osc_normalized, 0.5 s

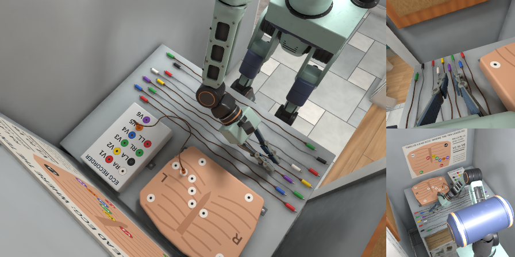R 513 186 47, 4 82 -57, 100 -5 0, 18. Base. Camera 800 171 828, -28 -28 -92, -61 79 -5

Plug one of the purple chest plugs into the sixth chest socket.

[-0.005, 0.201, -0.041, 0.002, 0.000, 0.012, 0.74, 0.000, 0.000, 0.000]
